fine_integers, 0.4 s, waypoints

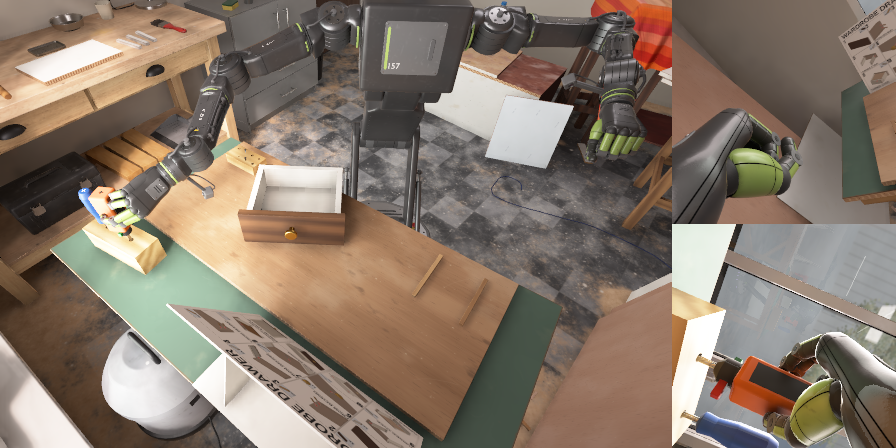R 577 -696 991, 6 -94 -32, 100 6 1, 36, tips 15 21 124, 23 73 125, 6 72 125, -10 41 62, -20 39 55. L 502 363 1098, 48 -13 -87, -84 23 -50, 0, tips 35 -65 102, 21 -42 64, 5 -40 64, -10 -37 59, -22 -38 54. Base. Camera 1139 -184 1594, -67 -1 -74, -3 100 1
57729,-69551,99072,13978,14728,-9837,3588,1521,2126,12430,2314,7250,12522,595,7177,12478,-976,4057,6221,-2044,3900,5481,50207,36322,109807,-16775,21985,-5844,0,3469,-6485,10244,2060,-4173,6393,521,-4019,6392,-993,-3732,5881,-2186,-3752,5417,0,0,0

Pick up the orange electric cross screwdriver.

57651,-69770,101924,14043,14712,-9763,2100,2015,6626,10401,2096,4856,11745,525,4934,11578,-974,4106,5810,-2055,3907,5258,50197,36229,109849,-16770,21982,-5844,0,3422,-6509,10226,2065,-4170,6386,520,-4016,6385,-989,-3724,5867,-2165,-3753,5417,-1,-2,-4
